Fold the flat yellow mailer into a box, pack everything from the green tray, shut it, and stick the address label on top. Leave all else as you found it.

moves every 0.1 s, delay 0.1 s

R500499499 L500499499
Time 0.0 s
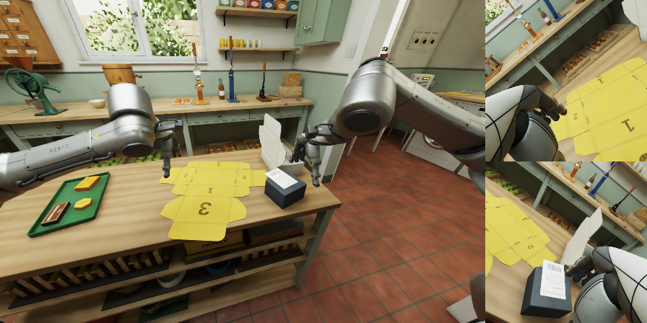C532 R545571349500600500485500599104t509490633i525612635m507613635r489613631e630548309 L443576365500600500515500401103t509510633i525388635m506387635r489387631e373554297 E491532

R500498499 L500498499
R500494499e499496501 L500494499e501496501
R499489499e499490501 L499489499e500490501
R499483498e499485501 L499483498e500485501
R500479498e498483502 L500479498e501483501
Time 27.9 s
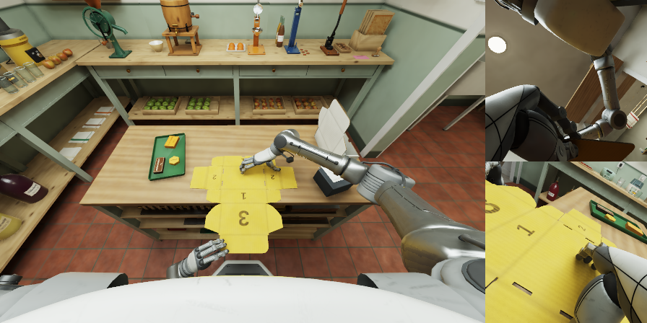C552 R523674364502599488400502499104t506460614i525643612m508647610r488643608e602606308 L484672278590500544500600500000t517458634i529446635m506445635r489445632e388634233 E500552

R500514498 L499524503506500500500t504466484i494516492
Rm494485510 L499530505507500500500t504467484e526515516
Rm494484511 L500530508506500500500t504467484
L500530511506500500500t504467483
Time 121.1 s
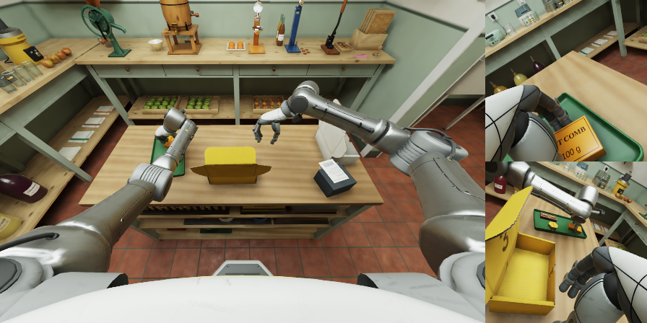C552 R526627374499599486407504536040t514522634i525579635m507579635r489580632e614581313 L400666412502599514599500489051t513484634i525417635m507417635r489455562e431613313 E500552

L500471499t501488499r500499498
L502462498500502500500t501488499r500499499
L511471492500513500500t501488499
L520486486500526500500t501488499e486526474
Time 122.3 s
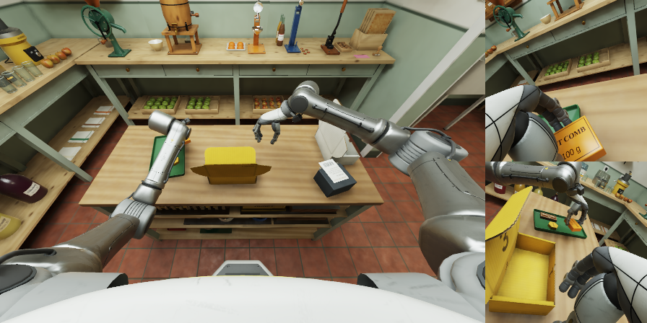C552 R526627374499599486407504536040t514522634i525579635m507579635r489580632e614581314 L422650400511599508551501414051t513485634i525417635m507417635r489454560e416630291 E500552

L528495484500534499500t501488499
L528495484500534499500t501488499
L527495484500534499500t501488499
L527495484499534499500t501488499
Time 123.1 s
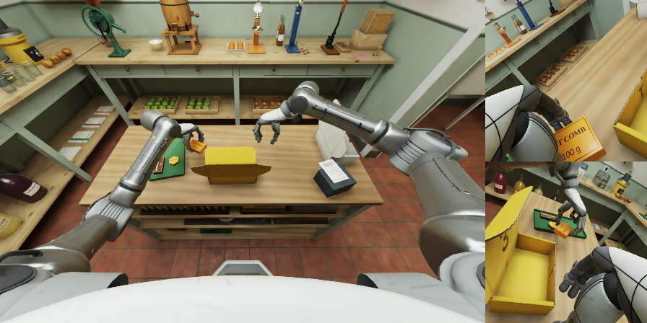C552 R526627374499599486407504536040t514522634i525579635m507579635r489580632e614581314 L446647385512599493450500413051t513485634i525417635m507417635r489454560e401625288 E500552

L528494484499534499500t501488499
L528494484499534499500t501488498
L528494484500534499500t501488498
L528494484500533499500t501488499
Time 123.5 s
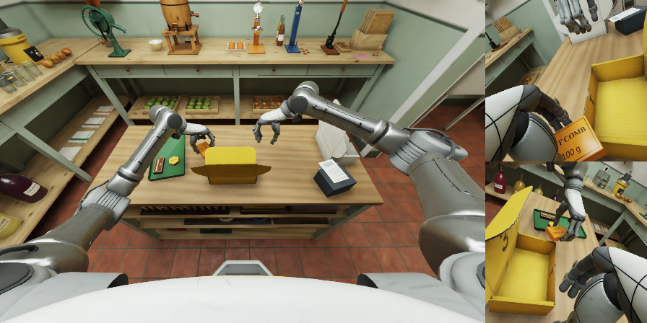C552 R526627374499599486407504536040t514522634i525579635m507579635r489580632e614581314 L458645379507599488415500448051t513485634i525417635m507417635r489454560e400619295 E500552

L528494484499533499500
L529494484499534500500e521486526
L529494484499534500500t501488499
L528495484499532500500t501487498
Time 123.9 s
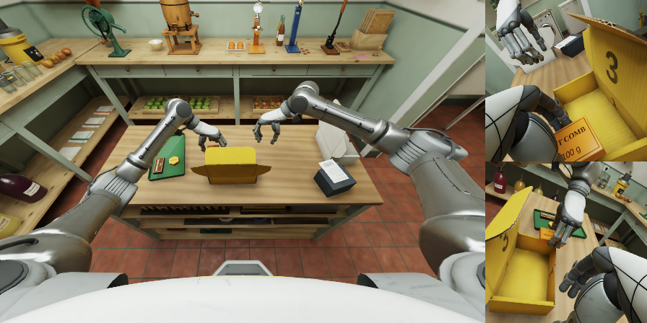C552 R526627374499599486407504536040t514522634i525579635m507579635r489580632e614581314 L469643372500599486400500494051t513485634i525417635m507417635r489454560e404613304 E500552

L517496490499520499500t501488498m499507498
L506498495t501488499
L500499498500501500500
L499499499500500500500
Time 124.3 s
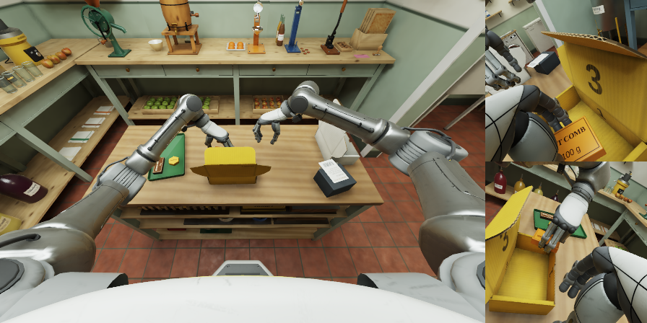C552 R526627374499599486407504536040t514522634i525579635m507579635r489580632e613581313 L475642369498599486402500518051t513485634i525417635m506418635r489454560e410610309 E500552

L501500498t501487499
L511505492t501487499
L519510487t501487499
L520515486t501487499
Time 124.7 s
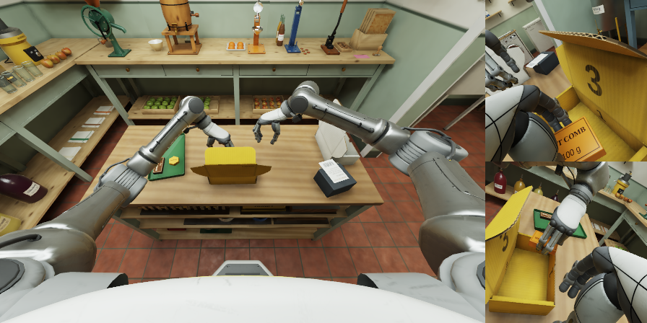C552 R526627374499599486407504536040t514522634i525579635m507579635r489580632e614581313 L478644367498599486402500518051t513485634i525417635m506418635r489454560e411610309 E500552

L515520488t501487498
L508526492t501487498
L503529495t501487498
L500531497t501488499
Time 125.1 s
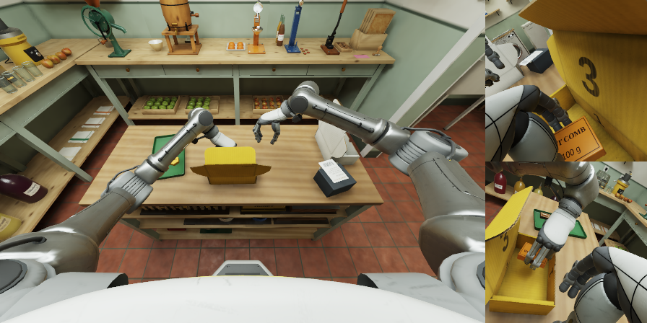C552 R526627374499599486407504536040t514522634i525579635m507579635r489580632e613581314 L483654363497599485402500518051t513485634i525417635m506418635r489454560e414616306 E500552

L500530497t500488499
L500523498t500488499
L500515499t500487499
L500507499t500487499
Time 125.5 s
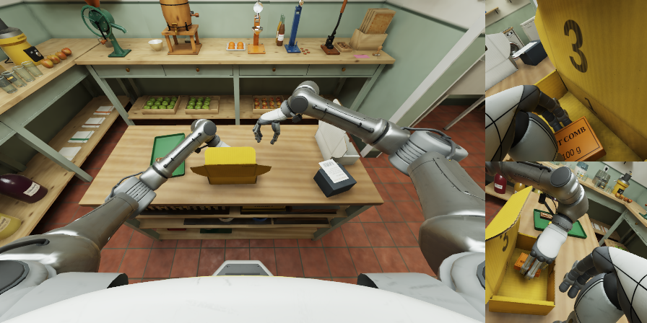C552 R526627374499599486407504536040t514522634i525579635m507579635r489580632e614581313 L483665362498599485402500518051t513485634i525417635m506418635r489454560e416619303 E500552

Lt500487499
Lt500487498
Lt500487498
Lt500490499i500504500m500505499
Lt500497500i500501500m500502500
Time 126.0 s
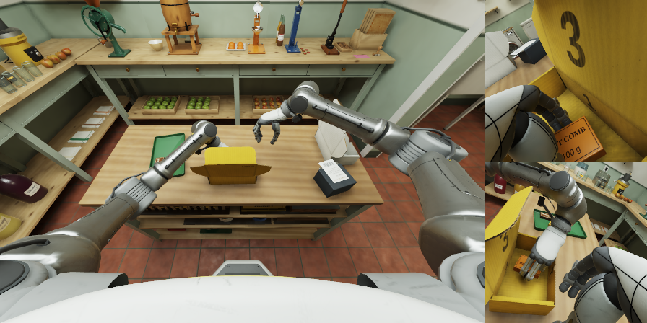C552 R526627374499599486407504536040t514522634i525579635m507579635r489580632e614581314 L484667362498599486402500518051t513485634i525417635m506418635r489454560e416620303 E500552

Lt500501500i500499500m500499500
hold
Lt500501500i500499500m500499500
Li500499500m500499500
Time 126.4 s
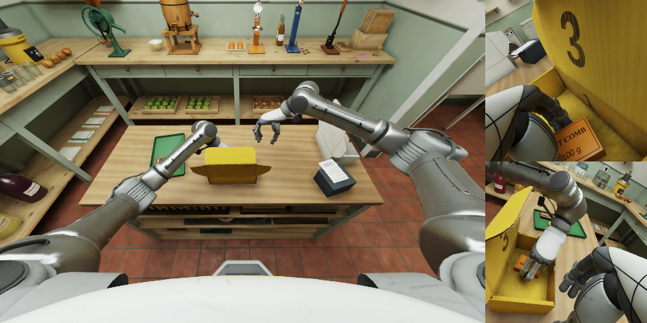C552 R526627374499599486407504536040t514522634i525579635m507579635r489580632e614581314 L483667362497599486402500518054t512487634i525416635m506416635r489454560e416620303 E500552

Lt500503500i500497500m500497500
Lt499503500i500496500m500496500
Li500496500m500496500r500501502
Lt500499500r500501505
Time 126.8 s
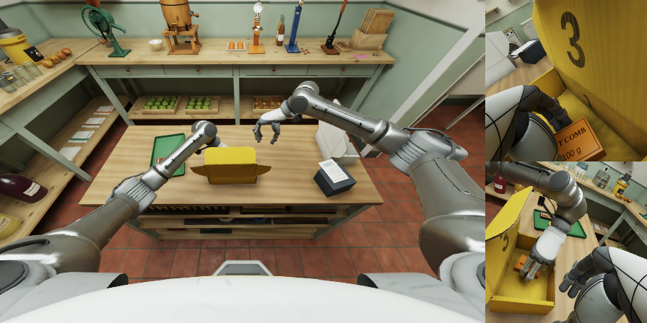C552 R526627374499599486407504536040t514522634i525579635m507579635r489580632e614581314 L483666363498599486402500518060t512489634i525413636m506413636r489454560e416620303 E500552

L499496499r500501506
L499479500r500501506
L499460501r500501505
L496451503r500501504
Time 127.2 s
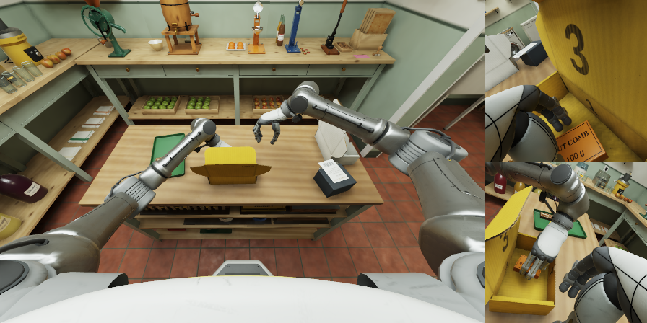C552 R526627374499599486407504536040t514522634i525579635m507579635r489580632e613581313 L483661363498599486402500518061t512488634i525411635m506411635r489455567e415619303 E500552

L491454505r500501503
L478465511
L465476516t500498500i500502500m500502500
L451489511500497500500t501495500i500505500m500505500
